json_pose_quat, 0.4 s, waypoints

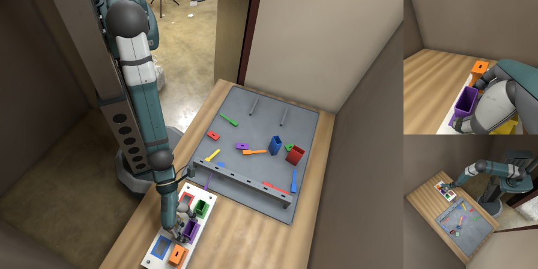R 37 -718 82, 45 -47 -76, -71 -70 0, 28, tips 15 16 124, 15 76 125, 7 43 71. Base. Camera 6 -902 828, 20 55 -81, 94 -35 0
{"arm": {"position": [0.037, -0.718, 0.082], "rotation": [0.136, 0.866, -0.361, 0.319], "gripper": 0.028, "thumb": [0.015, 0.016, 0.124], "index": [0.015, 0.076, 0.125], "middle": [0.007, 0.043, 0.071]}, "base": [0.000, 0.000, 0.000]}

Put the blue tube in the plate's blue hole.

{"arm": {"position": [0.037, -0.718, 0.083], "rotation": [0.134, 0.866, -0.362, 0.319], "gripper": 0.034, "thumb": [0.015, 0.013, 0.124], "index": [0.015, 0.081, 0.125], "middle": [0.007, 0.043, 0.074]}}
